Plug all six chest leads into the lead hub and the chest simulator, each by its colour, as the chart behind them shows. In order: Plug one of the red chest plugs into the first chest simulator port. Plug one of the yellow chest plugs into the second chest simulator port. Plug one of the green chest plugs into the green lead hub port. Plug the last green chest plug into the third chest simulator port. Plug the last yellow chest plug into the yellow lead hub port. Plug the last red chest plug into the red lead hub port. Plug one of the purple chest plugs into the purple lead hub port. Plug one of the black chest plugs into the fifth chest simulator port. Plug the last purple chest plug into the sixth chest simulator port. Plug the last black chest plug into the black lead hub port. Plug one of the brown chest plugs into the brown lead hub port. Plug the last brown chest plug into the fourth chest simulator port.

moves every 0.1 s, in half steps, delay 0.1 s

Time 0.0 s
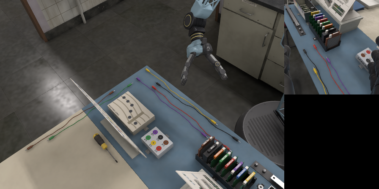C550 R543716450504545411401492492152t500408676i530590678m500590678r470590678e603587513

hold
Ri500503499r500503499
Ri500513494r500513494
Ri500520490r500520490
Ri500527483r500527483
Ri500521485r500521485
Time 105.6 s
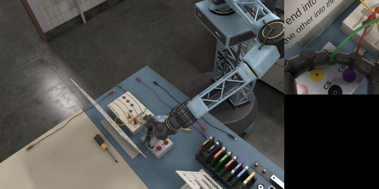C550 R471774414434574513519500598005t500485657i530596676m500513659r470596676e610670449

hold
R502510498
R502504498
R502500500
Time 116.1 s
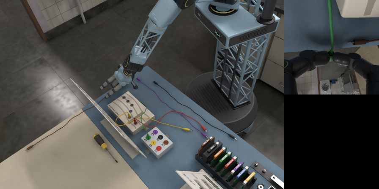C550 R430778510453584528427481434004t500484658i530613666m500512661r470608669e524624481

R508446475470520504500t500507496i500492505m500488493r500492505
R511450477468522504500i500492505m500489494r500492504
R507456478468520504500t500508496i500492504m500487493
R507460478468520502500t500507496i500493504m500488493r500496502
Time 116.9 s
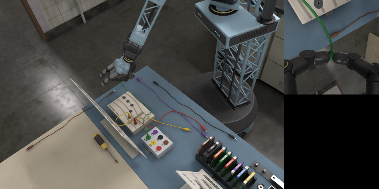C550 R435758498453588500414454478004t500484658i530596676m500512661r470594676e529598500

R516478467468518502500m500486492
R516482465468518502500t500510494i500499500m500484490
R518488465468518500500t500511494m500482489e509488509
R518490463468520500500t500512492i500501500m500480487e508490505
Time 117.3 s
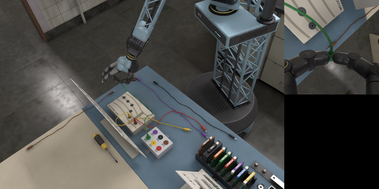C550 R438754490450586486413450502004t500484658i530594676m500512661r470594676e531595503

R520492461468520500500t500513492m500479486e506494502
R519494459468520500500
R521498459468518500500
R523498458468518500500
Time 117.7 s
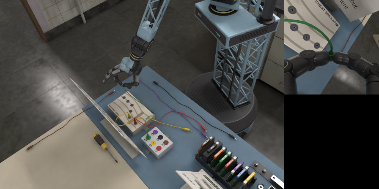C550 R442753481447581475416453527004t500484658i530595676m500512661r470594676e533594502

R521496459468520500500
R521496459468520500500
R521498459468520500500
R521500459468520498500
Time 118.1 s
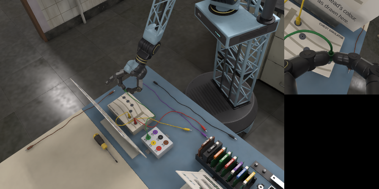C550 R446752472443575466420461546004t500484658i530595676m500512661r470594676e534594501

R519502459468520498500e503514482
R517506459470522498500e502520476
R515512459470522498500e496526474
R510520463470522500500
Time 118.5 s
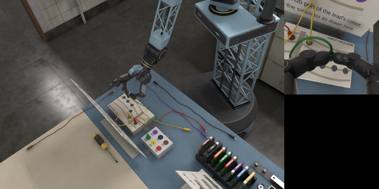C550 R451753462438566459431478569004t500484658i530595676m500512661r470594676e534598496

R502532470472520500500
R496542474474518500500
R491546483478516499500
R491544489484512499500
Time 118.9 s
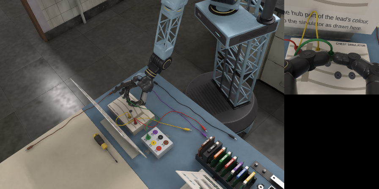C550 R450761457432559456441492581004t500484658i530595676m500512661r470594676e528609490

R494526492490506501500t500512493i500499500m500480488
Rt500511493m500482489
Rt500508496i500498501m500487493r500498501
Rt500507496m500488493r500499501
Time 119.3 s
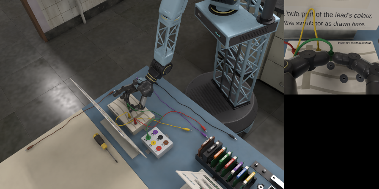C550 R449764456430557456444496583004t500484658i530594676m500511661r470594676e526613488

Ri500500501
Ri500501500r500501500
Ri500508496r500508496
Ri500513493r500513494
Ri500512493r500512493
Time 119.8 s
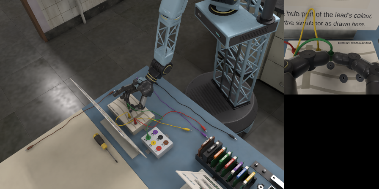C550 R449764456431557456444496582004t500484659i530595676m500511661r470595676e526613488

Ri500512493r500512493
Ri500512492r500512492
Ri500512492r500512492
Ri500511491r500511491
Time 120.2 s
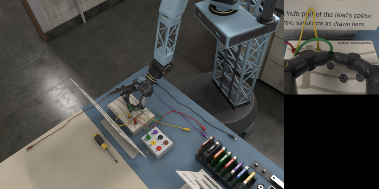C550 R449764456431557456444496582004t500484659i530611667m500511661r470612667e526613488

Ri500511491r500509492
hold
hold
R504510504498500500500
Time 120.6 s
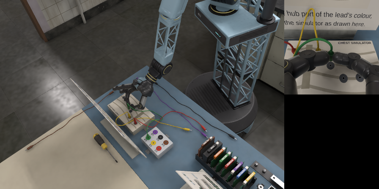C550 R449764456431557456444496582004t500484659i530626656m500511661r470623658e526613488

R508518507
R506516508498500500500
R502508502
R500508500
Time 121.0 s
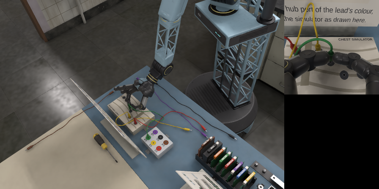C550 R450767457430556455444496583004t500484659i530627655m500511661r470624657e524615487

R500510500e501512490
R500512500
R502510500
R500510502
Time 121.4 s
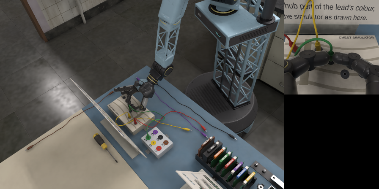C550 R450769457431556455444497583004t500484659i530627655m500511661r470624657e524618486

R500512500
R500510500
hold
hold
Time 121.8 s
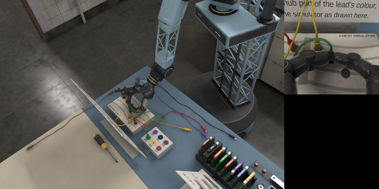C550 R450771457430556455444497583004t500484659i530627655m500511661r470624657e523619485

hold
Rt500501499i500498502m500502499
Rt500497499m500506499
Rt500493500m500509499
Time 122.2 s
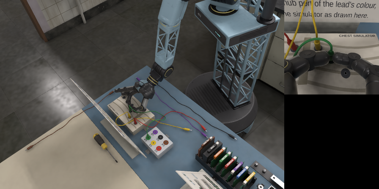C550 R450771457430556455444497583004t500484658i530626656m500512661r470624657e523619485

Rt500493500r500499502
Rt500496500m500503500r500498502
Rt500499500r500499501
hold
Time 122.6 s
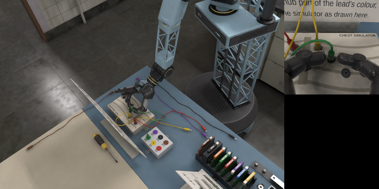C550 R450771457430556455444496583018t500478658i530625657m500520660r470624657e523619485

R498500498508500494500
R494500498515502485500
R494500496519502479500
R494500498521502479500r500501500
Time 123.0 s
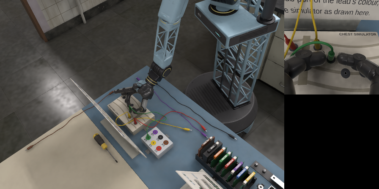C550 R450771456434564460444494583018t500478658i530625657m500519660r470624657e524616486

R494498498519502481500
R496498498515502485500
R496498498507500492500
R500498500504500496500
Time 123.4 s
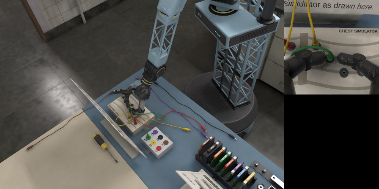C550 R449772456442575469444491583018t500478658i530625657m500519660r470624658e527611489

hold
hold
hold
hold
R500502500
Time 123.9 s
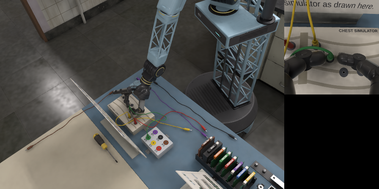C550 R449772456443576470444491582018t500478658i530625657m500519660r470623658e527610489

R498502498
hold
R500500500
hold
hold
